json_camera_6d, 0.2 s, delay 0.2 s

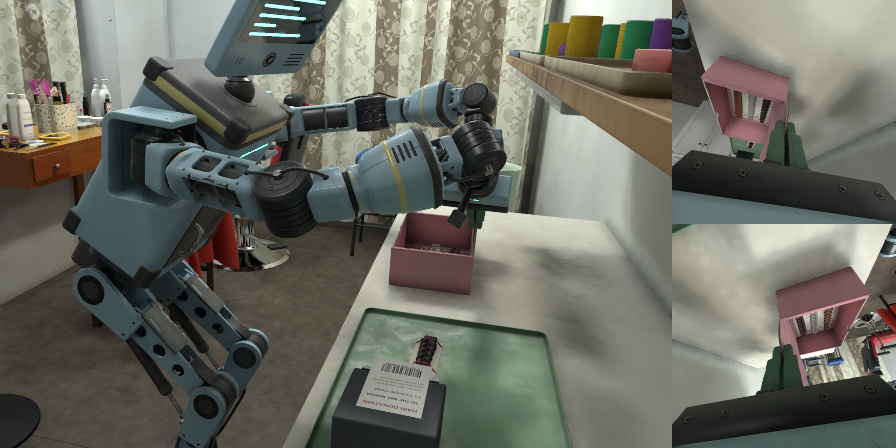R 260 -6 1064, 19 52 83, -95 -13 29, 2. L 344 -116 1404, -10 96 -25, 99 7 -12, 3. Base. Camera 484, 4 -95 -31
{"right": {"position": [0.260, -0.006, 1.064], "rotation": [-0.259, 0.845, -0.469, -0.948, -0.128, 0.292], "gripper": 0.002}, "left": {"position": [0.344, -0.116, 1.404], "rotation": [0.095, 0.256, 0.962, 0.990, 0.073, -0.117], "gripper": 0.003}, "base": [0.000, 0.000, 0.000]}

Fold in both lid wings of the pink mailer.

{"right": {"position": [0.251, -0.008, 1.069], "rotation": [-0.382, 0.823, -0.420, -0.875, -0.177, 0.450], "gripper": 0.003}, "left": {"position": [0.334, -0.116, 1.404], "rotation": [-0.058, 0.248, 0.967, 0.998, 0.018, 0.055], "gripper": 0.003}, "base": [0.000, 0.000, 0.000]}
